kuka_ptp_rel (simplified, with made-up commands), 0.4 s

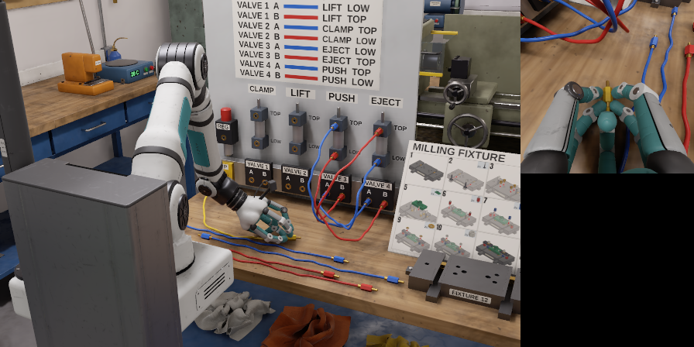R joints -21 48 108 108 -53 113, 592 -4 17, 29 -71 -64, -74 26 -62, 22, tips 0 -25 147, 23 -8 147, 8 8 145, 12 -17 93, -8 -3 145. Torso joints 716. Base. Camera -719 -664 799, 81 45 -38, 47 -88 -3

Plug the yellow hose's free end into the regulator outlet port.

PTP_REL {A1 -0.09, A2 -2.05, A3 0.76, A4 0.96, A5 -0.44, A6 -1.49}
GRIP(6.8)
